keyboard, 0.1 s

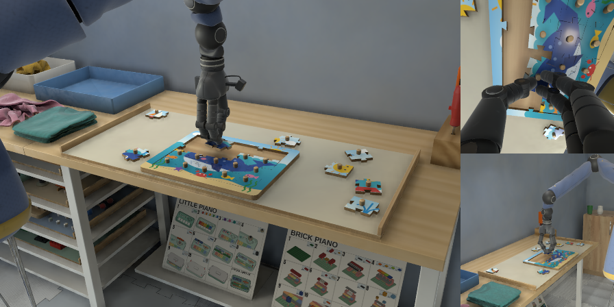R -57 493 1157, 0 100 0, -42 0 -91, 1, tips 0 -12 176, 15 15 178, -15 8 177. Camera 570, -2 43 90, 100 4 0

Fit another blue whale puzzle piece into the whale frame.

> d3 f3 s2 q3 x1
